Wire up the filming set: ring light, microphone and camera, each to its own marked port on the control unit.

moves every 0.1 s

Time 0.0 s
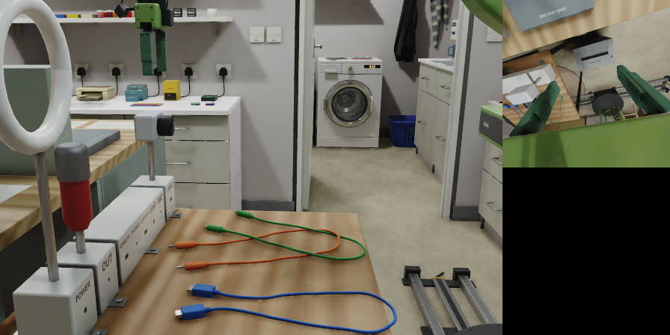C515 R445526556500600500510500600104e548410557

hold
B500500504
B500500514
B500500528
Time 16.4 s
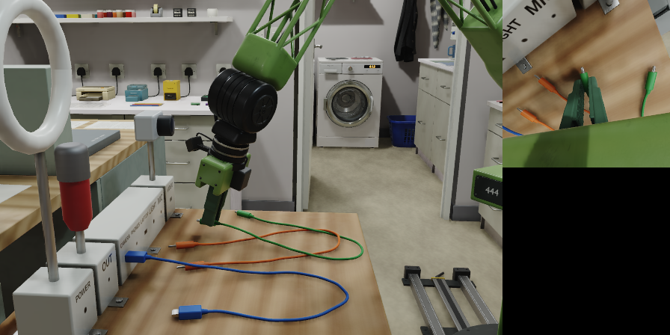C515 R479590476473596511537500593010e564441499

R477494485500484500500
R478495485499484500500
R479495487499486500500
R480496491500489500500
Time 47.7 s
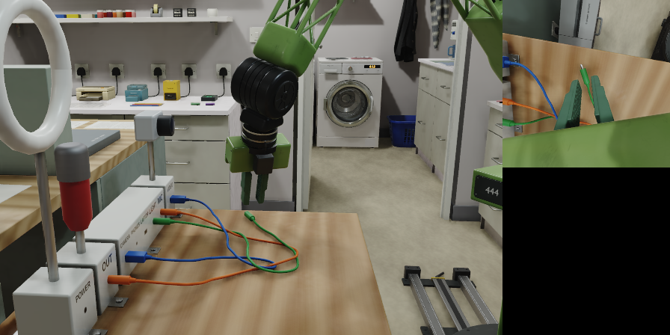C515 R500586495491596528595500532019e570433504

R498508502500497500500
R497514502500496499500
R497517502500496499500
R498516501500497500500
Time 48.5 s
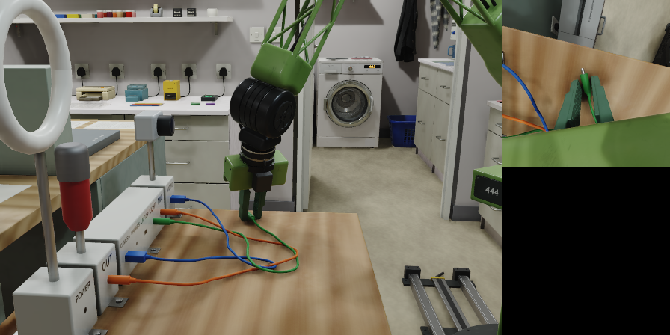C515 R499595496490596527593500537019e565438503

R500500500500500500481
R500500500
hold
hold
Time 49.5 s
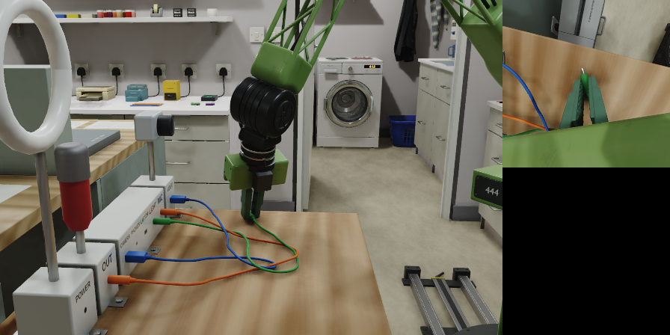C515 R499594496490596527593500537010e565438503

R501480492500498500500
R497475483500495500500
R492475470500491500500
R487480459500487500500
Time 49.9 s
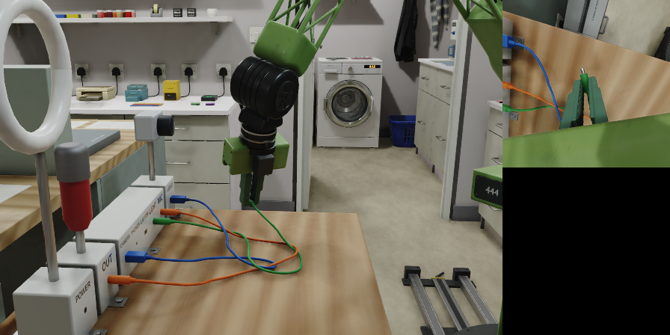C515 R498585489487596526590500544010e571433501

R485488453500485500500
R483495451500485500500
R482499451500485500500
R482500450500485500500
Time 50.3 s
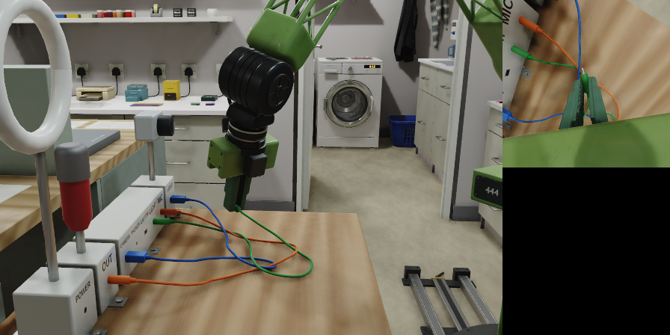C515 R491581468483596523578499563010e572437491

R483500450499485501500
R483500450499485501500
R482501450500484500500
R482501450500484500500
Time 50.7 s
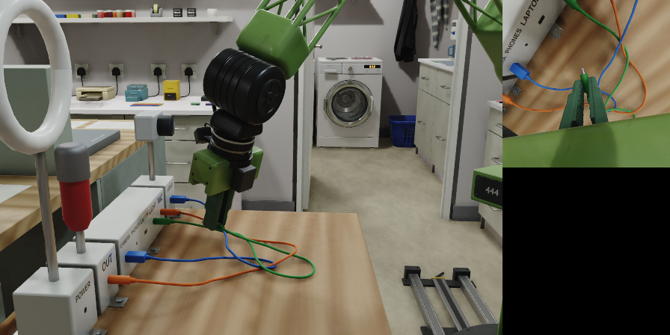C515 R483581446478596519562499579010e570444481

R483500450499485501500
R483499450499485501500
R483500450500485500500
R483501450500485500500
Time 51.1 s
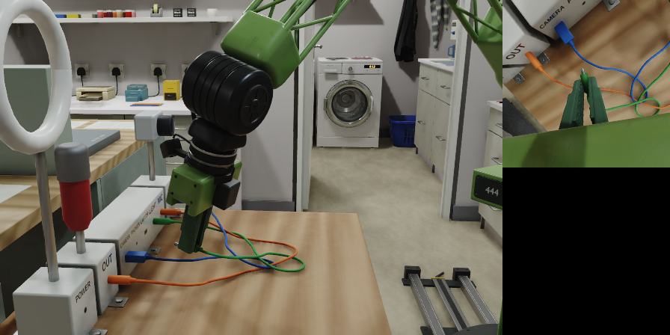C515 R476581425474596513542499591010e568453471

R482501450499485501500
R481502450499485501500
R479506453500485500500
R476510458499486500500
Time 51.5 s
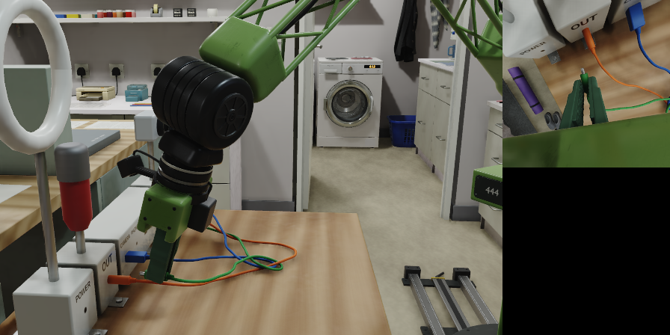C515 R467582404472596507521499598010e565465461

R475513468499490500500
R476513479499494501500
R480509490499496501500
R486504497
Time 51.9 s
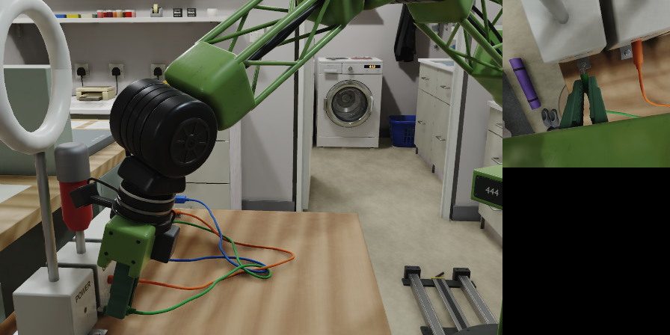C515 R458587394471596503510500599010e559478456

R493499500
R498500500
hold
hold
R498500501
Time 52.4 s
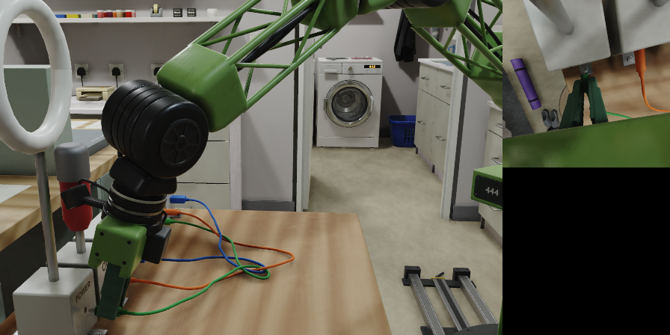C515 R456588394471596502509500600010e558479456

R497500502501500500500
R495501502
R493501501
R492501501
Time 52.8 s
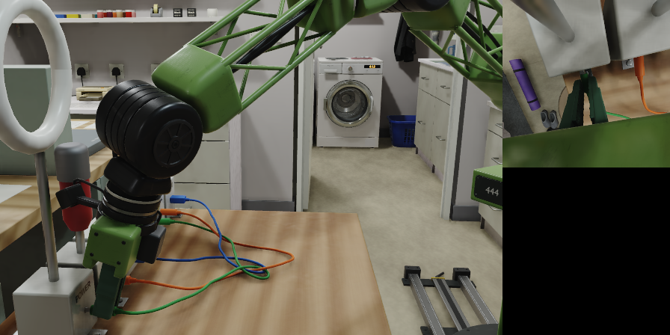C515 R454588394471596503509499600010e556481456

R492500501
R491500501
R491500501
hold
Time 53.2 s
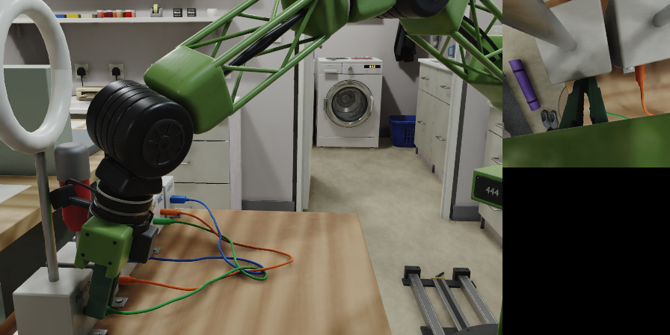C515 R452588394472596504509499600010e555483456

hold
R497500500
R500500500
R500500500
hold
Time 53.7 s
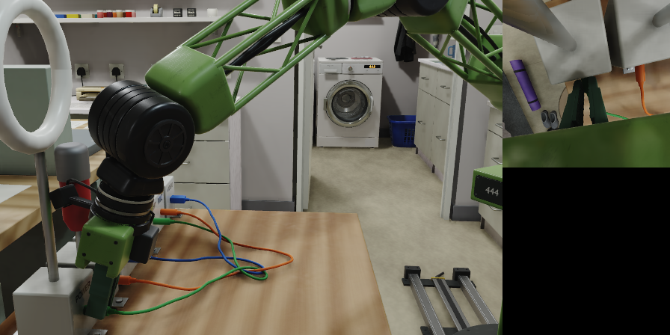C515 R452588394471596503509500600010e555482456

R500500501
hold
R500500501500501500514
hold
R499500501
hold
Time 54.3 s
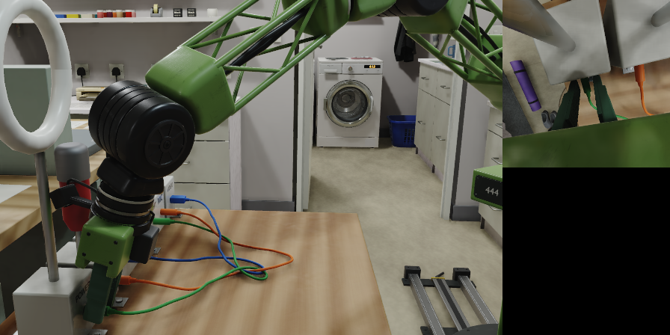C515 R452588395471596503510500599025e555482456

hold
hold
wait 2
R502494500
R504487500
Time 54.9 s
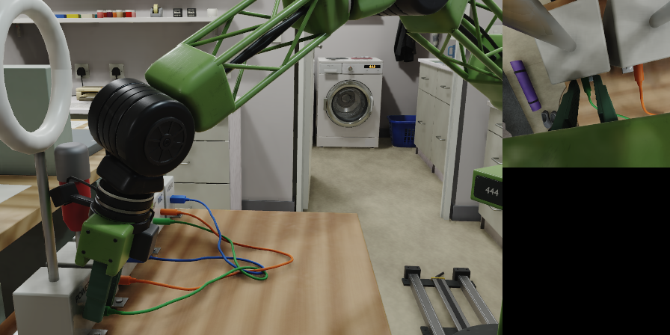C515 R452586395471596503510500599025e556481456

R507475502
R511468505500500500540
R518464517500500500540
R524464528500500500540
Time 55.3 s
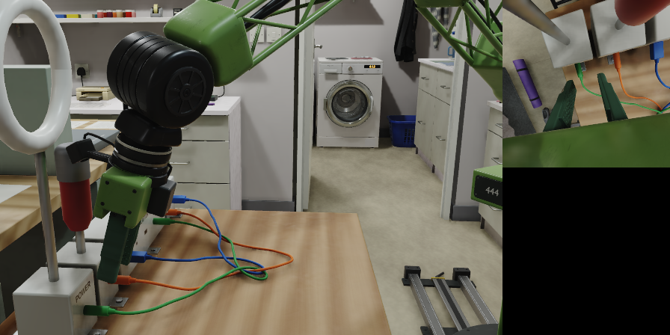C515 R459573399471596503510500600045e561470460

R525465535500500500540
R526466535500500500540
R526467535500500499538
R526466534
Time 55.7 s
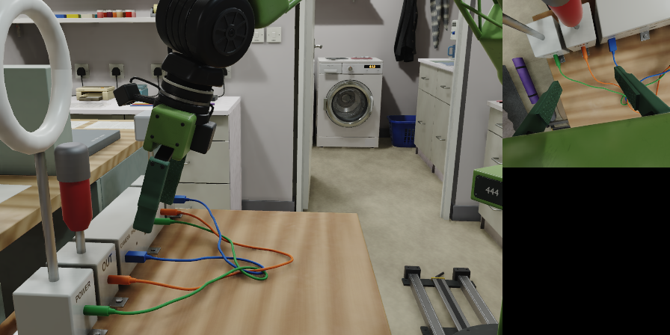C515 R470558415471596503510500600102e571449472

R523470531
R520474526
R513482519
R508489512
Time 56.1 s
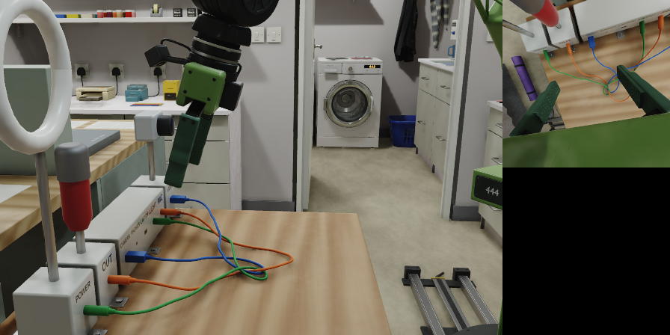C515 R477548425471596503510500600104e580436481

R503496505
hold
R500500500
hold
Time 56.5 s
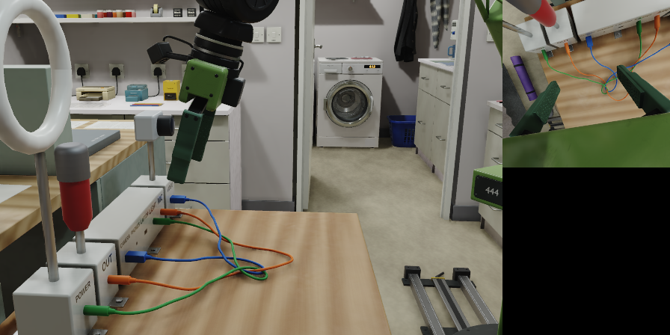C515 R478548425471596503510500600104e581434482

hold
hold
hold
hold
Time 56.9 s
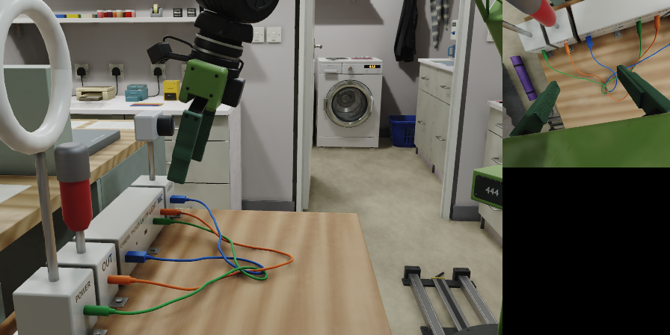C515 R478548425471596503510500600104e581434482

hold
hold
hold
hold
